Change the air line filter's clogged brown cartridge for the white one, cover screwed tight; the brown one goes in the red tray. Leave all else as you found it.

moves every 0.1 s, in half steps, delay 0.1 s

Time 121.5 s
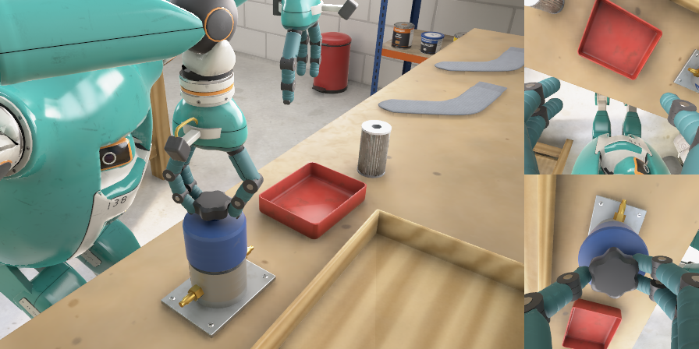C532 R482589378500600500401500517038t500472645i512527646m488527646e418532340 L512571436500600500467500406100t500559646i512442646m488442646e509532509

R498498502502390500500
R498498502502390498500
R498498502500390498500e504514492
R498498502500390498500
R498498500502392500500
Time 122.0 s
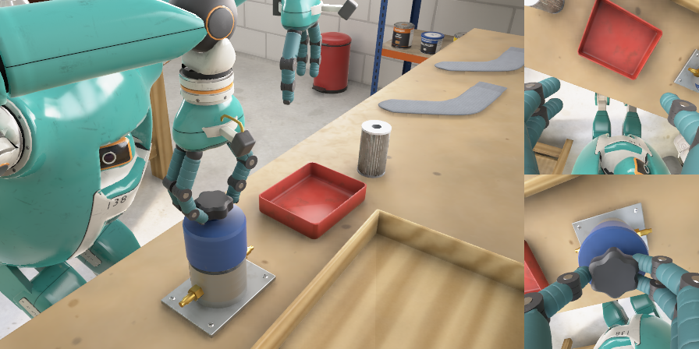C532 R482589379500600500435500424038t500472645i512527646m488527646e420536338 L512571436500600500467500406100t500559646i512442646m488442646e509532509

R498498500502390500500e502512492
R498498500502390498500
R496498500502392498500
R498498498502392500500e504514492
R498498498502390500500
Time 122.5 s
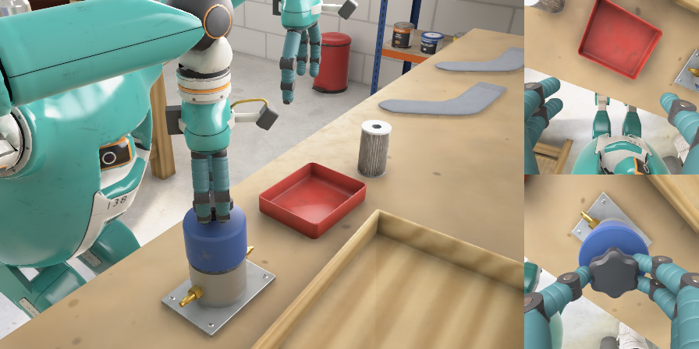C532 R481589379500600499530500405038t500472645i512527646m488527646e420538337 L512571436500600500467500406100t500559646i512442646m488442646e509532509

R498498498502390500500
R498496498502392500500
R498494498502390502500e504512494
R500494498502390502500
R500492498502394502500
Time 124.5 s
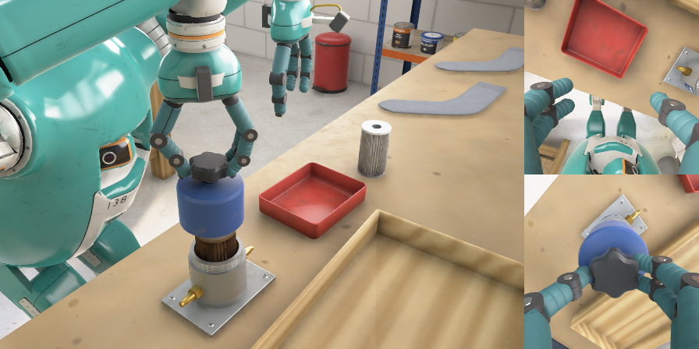C532 R480571375500600500598500518038t500472645i512527646m488527646e420538337 L506575424500600500467500406074t500547646i512457646m488457646e508532497

R468480415500534500500 L452526410t500490500i500507500m500507500e478500415
R466492407500534500500 L452526408t500478498i500515499m500515499e472502411
R464498403498534502500 L452526410t500499500i500498500m500498500
R464498401498536500500 L452526410t500507500
R464498403500538500500 L452526412t500511501
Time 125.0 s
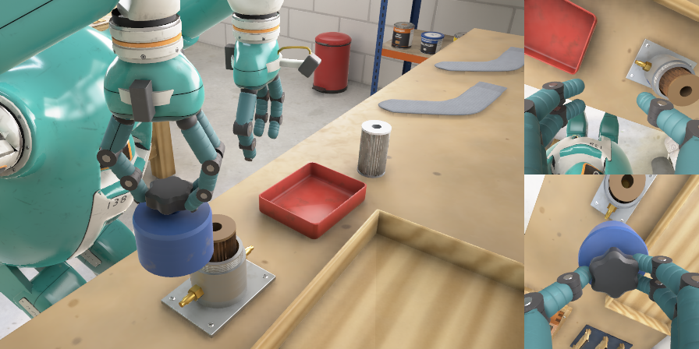C532 R471569350500600500599500486038t500472645i512527646m488527646e406543330 L493582399500600500467500406063t500540645i512460646m488460646e501534473

R464498403500538500500 L452524412
R466498413498534500500e460508492 L459522422
R471498427498528500500e464498498 L465520435
R482498449498520500500e476496501 L476514457
R489498468500512502500e490500500 L485508475
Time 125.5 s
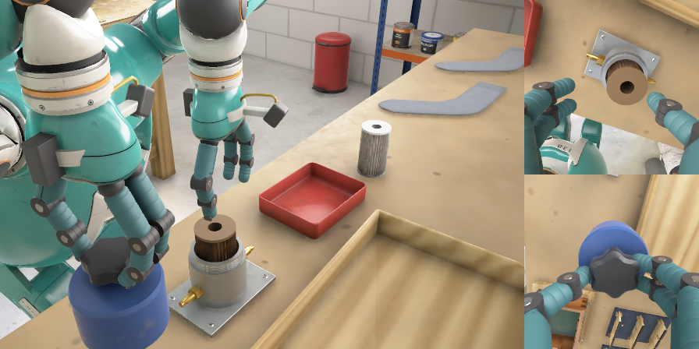C532 R463569328500600501591500458038t500472645i512527646m488527646e397545327 L482588380500600500467500406072t500545646i512456646m488456646e489539455

R495498486e496500500 L494504488
R500498496498502500500e496496502
R500498500 L500500500
hold
hold
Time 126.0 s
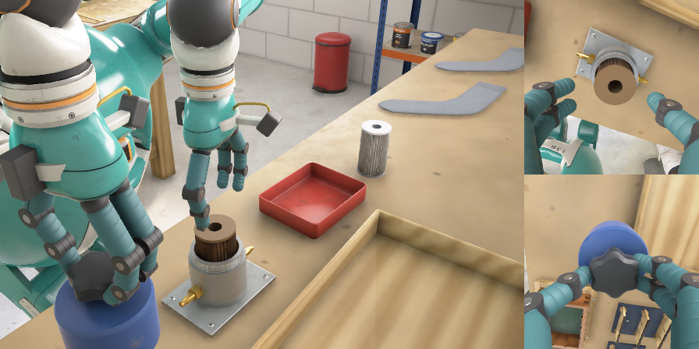C532 R462569326500600500590500456038t500472645i512527646m488527646e396545328 L482588379500600500467500406072t500545646i512456646m488456646e488540453

L498508498
L496520496t500496500i500504500m500504500
L494534496t500491499i500507500m500507500
L494542496t500497500i500503500m500503500
L496544498t500489499i500509500m500509500
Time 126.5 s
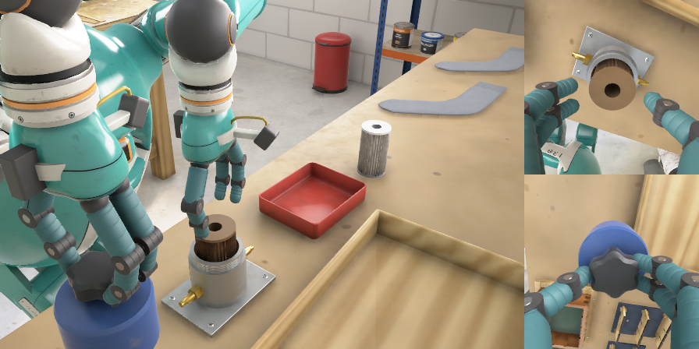C532 R462569326500600500590500456038t500472645i512527646m488527646e396545328 L480595378500600500467500406061t500539645i512461646m488461646e489542452

L498540500t500496500i500504500m500504500
L500528500t500490500i500511500m500511500
L500518500t500493499i500506499m500506499
Lt500480495i500515497m500515497
Lt500469489i500523494m500524494
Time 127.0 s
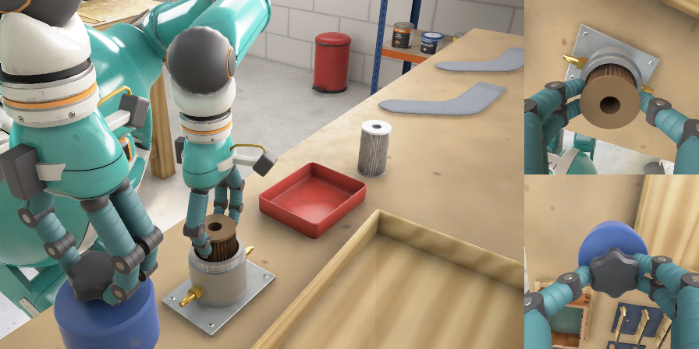C532 R462569326500600500590500456038t500472645i512527646m488527646e396545328 L480601377500600500467500406048t500533645i512468646m488467646e490545452

Lt500467487i500524493m500526493
Lt500466486i500526492m500528492
hold
Lt500467487i500527492
hold
L500494500
L500484500
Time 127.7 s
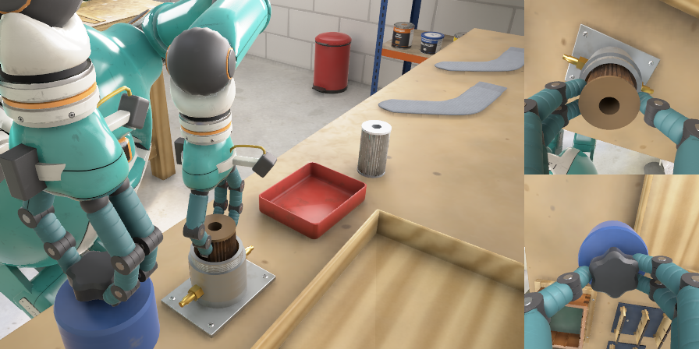C532 R462569326500600500590500456038t500472645i512527646m488527646e396545328 L480601377500600500467500406046t500531645i512468646m488467646e490545452

L500466500
L500450502
L500436502
L500426502
L506424510
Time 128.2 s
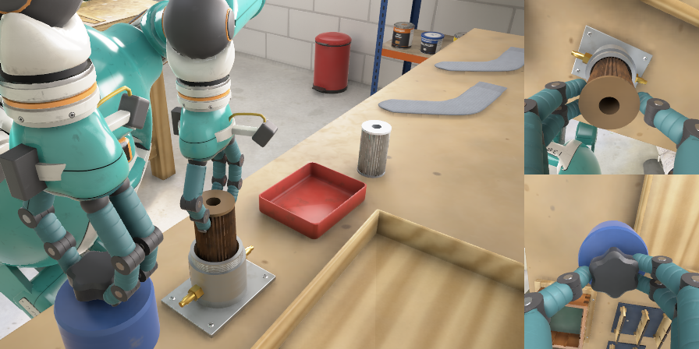C532 R462569326500600500590500456038t500472645i512527646m488527646e396545328 L480587378500600500467500406046t500531645i512468646m488467646e486539452

L519430523502500500500
L538454546
L555482570e553476568
L565500581
L568508585
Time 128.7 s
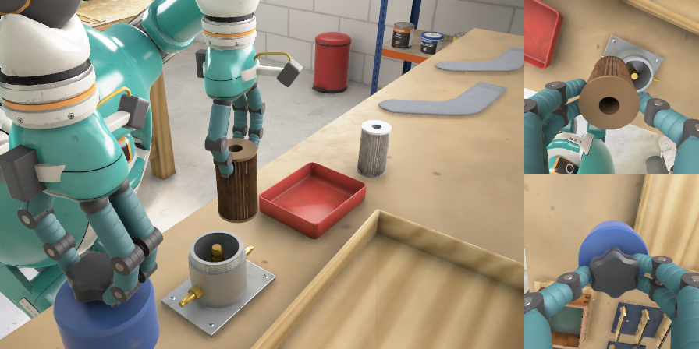C532 R462569326500600500590500456038t500472645i512527646m488527646e396545328 L491577392500600500467500406046t500531645i512468646m488467646e495533465

L566512585
L566510585
L568510587
L568512585
L566518583e531512581
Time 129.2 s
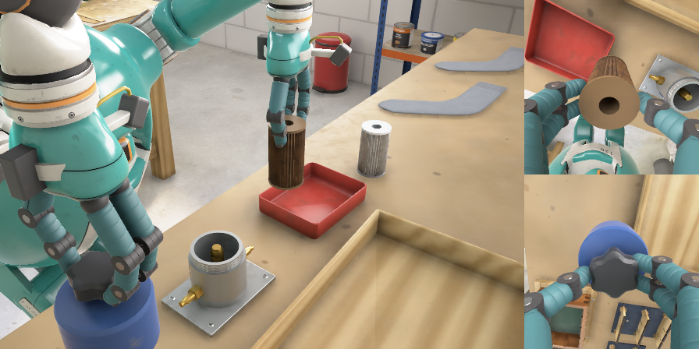C532 R462569326500600500590500456038t500472645i512527646m488527646e396545328 L510580415500600500467500406046t500531645i512468646m488467646e508535489

L561528579e525514579
L551540566
L536548547
L519542523
L506530510
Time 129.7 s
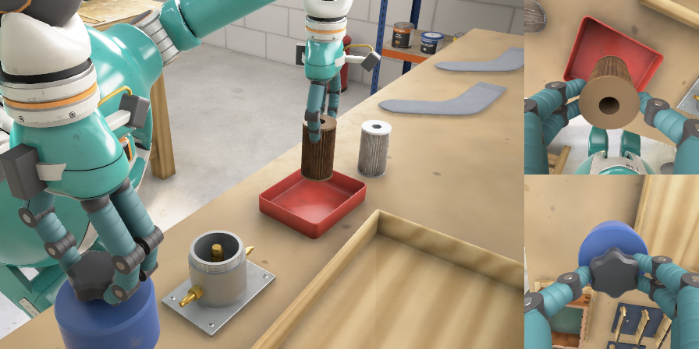C532 R462569326500600500590500456038t500472645i512527646m488527646e396545328 L522590430500600500467500406046t500531645i512468646m488467646e514541504

L500516502
hold
hold
hold
L500504500
L500512500
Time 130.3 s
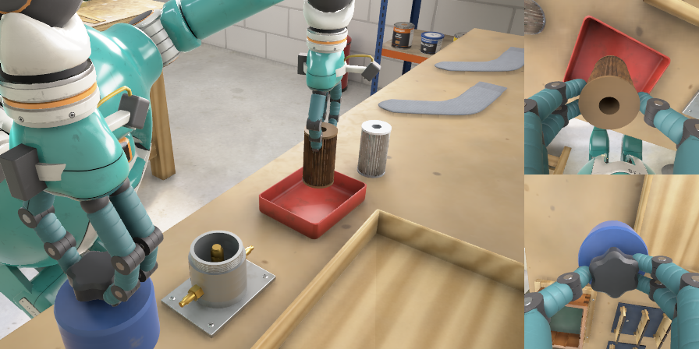C532 R462569326500600500590500456038t500472645i512527646m488527646e396545328 L522593430500600500467500406046t500531645i512468646m488467646e514542505

L500524500
L500534500
L500540502
L500540502
Rt500532487m500473490 L500532500
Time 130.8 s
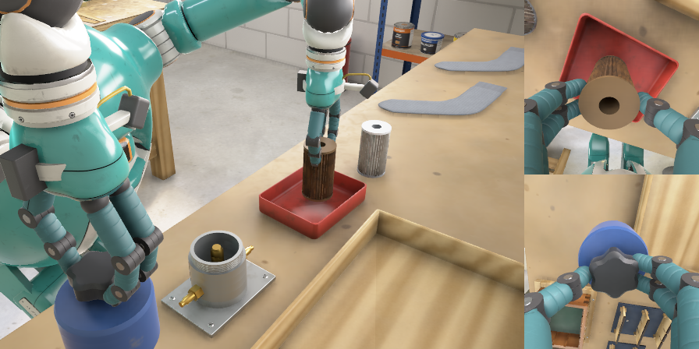C532 R462569326500600500590500456038t500472645i512527646m488527646e396545328 L522602430500600500467500406046t500531645i512468646m488467646e516546505

L500522500
L498514500
L500508500t500475492i500520495m500522495
Lt500491498i500507499m500508499
Lt500501500i500499500m500499500
L500504500500502500500t500502500i500498500m500498500
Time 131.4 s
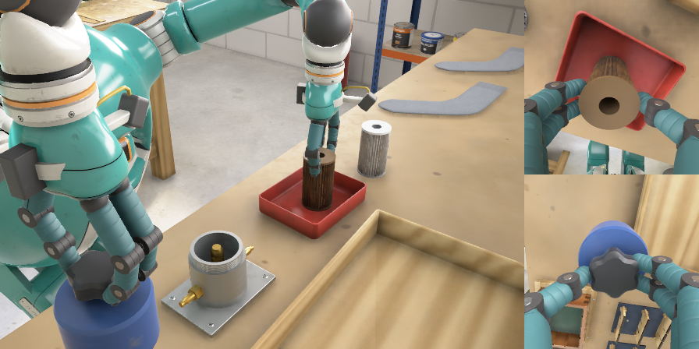C532 R462569326500600500590500456038t500472645i512527646m488527646e396545328 L522605430500600500467500406048t500532645i512467646m488466646e517547505

Lt500503500i500497500m500497500
Lt500504500i500496500m500497500
Lt500512500i500489500m500490500
Li500492500m500492500
L500498502t500507500m500495500
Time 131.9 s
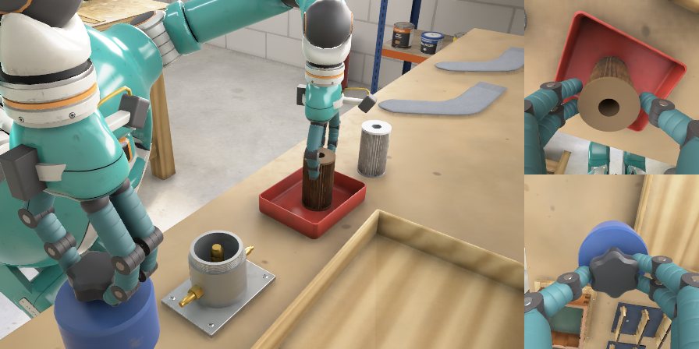C532 R462569326500600500590500456038t500472645i512527646m488527646e396545328 L522606430500600500466500406064t500540645i512459646m488459646e517547505

L500488502
L500472500t500501501e492480500
L502448500
L508434508
L533438531
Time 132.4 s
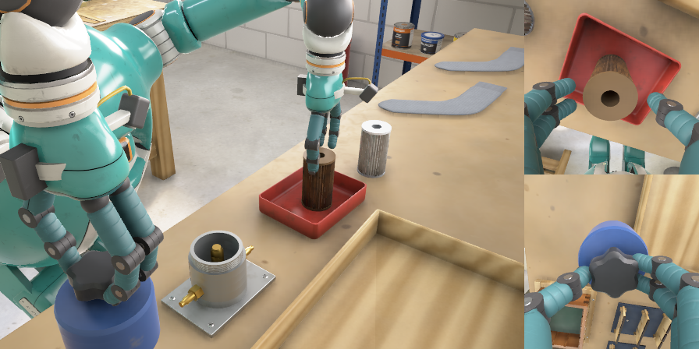C532 R462569326500600500590500456038t500472645i512527646m488527646e396545328 L522598430500600500466500406072t500545645i512457646m488456646e515543506

L558454554i500499501
L571476569
L577494573
L579504573
L575506571e500510540
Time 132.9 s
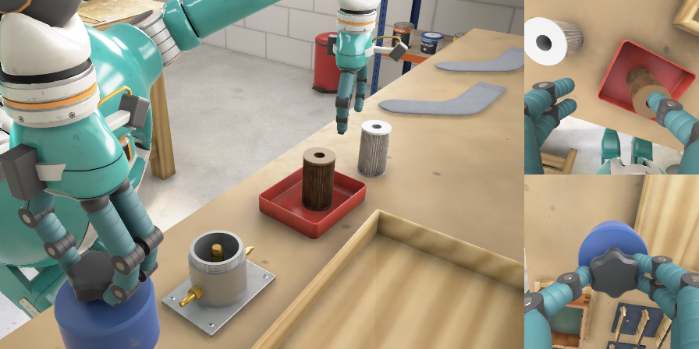C532 R462569326500600500590500456038t500472645i512527646m488527646e396545328 L539589446500600500466500406073t500545646i512456647m488456646e515544518

L567510563e499508532
L554514550500500500500
L533520533
L517520517
L506510506
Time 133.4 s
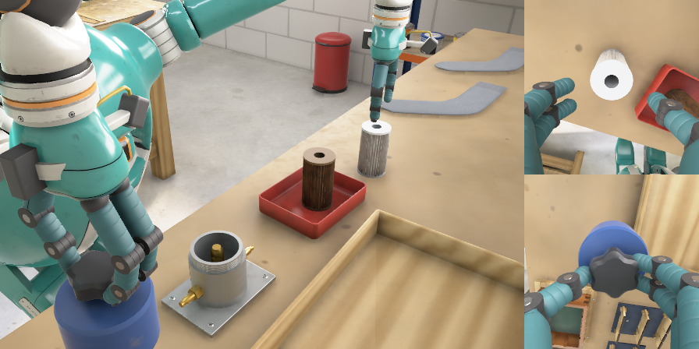C532 R462569326500600500590500456038t500472645i512527646m488527646e396545328 L553593459499600500466500406073t500545646i512456647m488456646e516547524

hold
hold
L498508496
L496516494t500496500i500504500m500504501
L494528492i500503500m500504501
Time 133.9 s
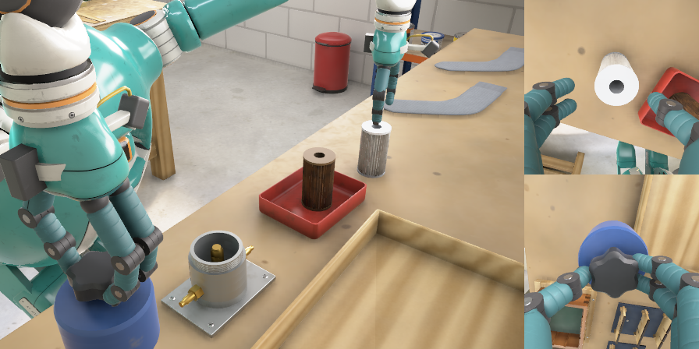C532 R462569326500600500590500456038t500472645i512527646m488527646e396545328 L553595459500600500466500406072t500545646i512456647m488456646e516548524

L494538492t500484498i500512499m500512499
L496542496t500496500i500503500m500503500
L500538500t500486498i500512499m500511499
L500526500t500498500i500503500m500503500
L500516500t500496500i500505500m500505500
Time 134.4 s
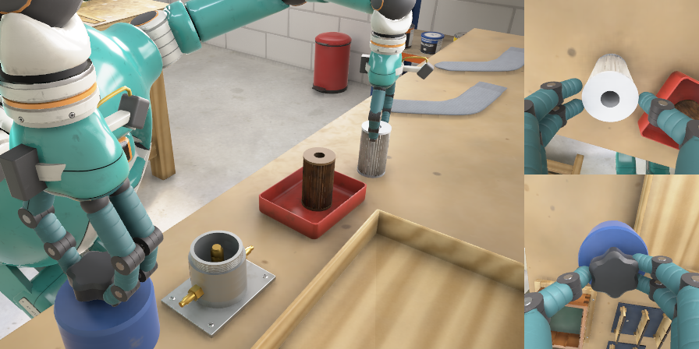C532 R462569326500600500590500456038t500472645i512527646m488527646e396545328 L553605458500600500466500406050t500533645i512466647m488466646e517552524

L500510500t500492499i500507499m500507499
Lt500478494i500517496m500517496
Lt500467488i500526493m500526493
Lt500467487i500527493m500526493
Lt500466486i500528492m500527492
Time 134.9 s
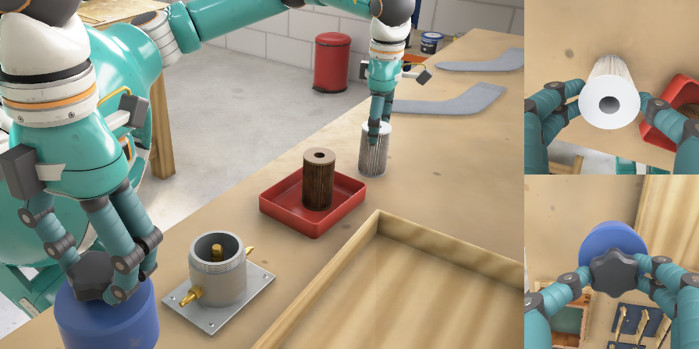C532 R462569326500600500590500456038t500472645i512527646m488527646e396545328 L552606458500600500466500406047t500531645i512467646m488468646e517552524

Rm500473489
L500500500t500467487
L500490500
L500474500
L500450500
L498430498
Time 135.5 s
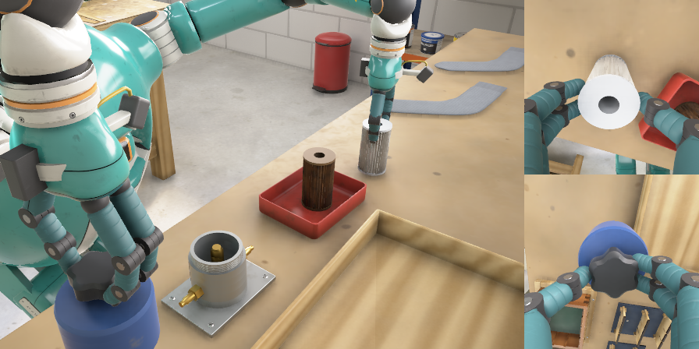C532 R462569326500600500590500456038t500472645i512527646m488527646e396545328 L553602458500600500466500406047t500531645i512467646m488468646e517550524

L492412490e487458481
L483404479
L466410461
L450432444
L437456431
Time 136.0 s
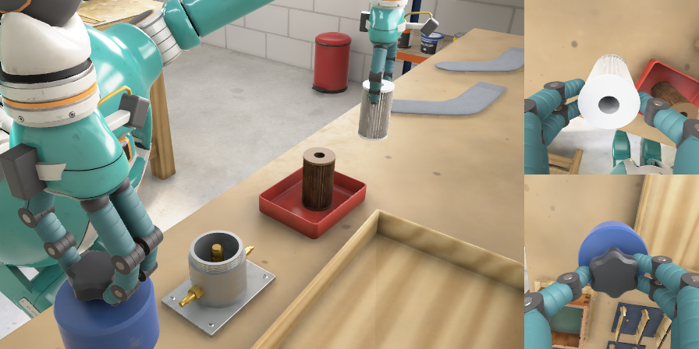C532 R462569326500600500590500456038t500472645i512527646m488527646e396545328 L547580452500600500466500406047t500531645i512467646m488468646e514540515

L431476423
L429492421
L429496419e488484442
L429500419e483482441
L429500421
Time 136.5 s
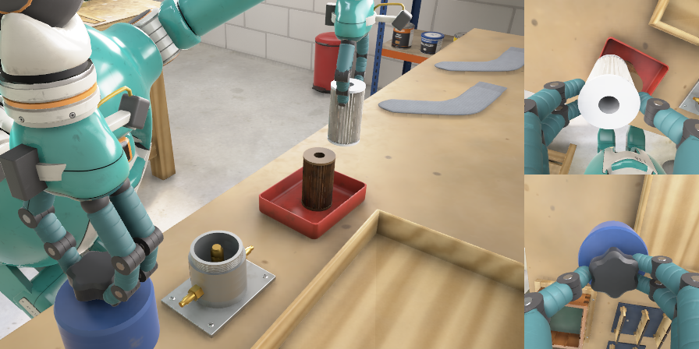C532 R462569326499600500590500456038t500472645i512527646m488527646e396545328 L528575431500600500466500406047t500531645i512467646m488468646e511535500

L429500421
L427498419
L427498419
L429500421
L429500421
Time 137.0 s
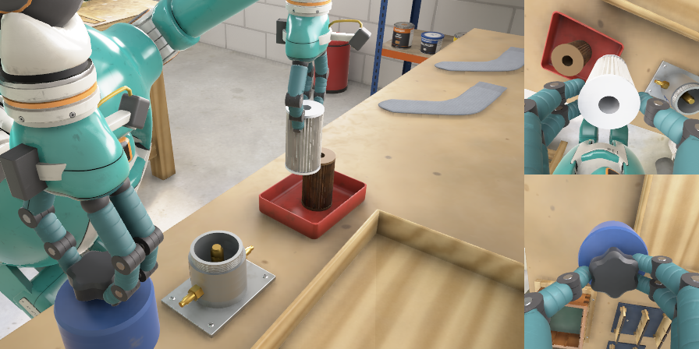C532 R462569326500600500590500456038t500472645i512527646m488527646e396545328 L508575409500600501466500406047t500531645i512467646m488468646e504533480

L429498419
L429498419
L429500421
L433506425
L437512431
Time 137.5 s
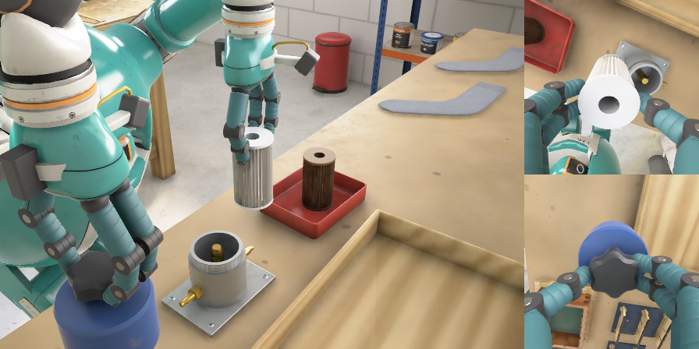C532 R462569326500600500590500456038t500472645i512527646m488527646e396545328 L489575387500600501466501406047t500531645i512467646m488468646e489535458

L454524450
L473534471e481510479
L490530488
L496520496
hold
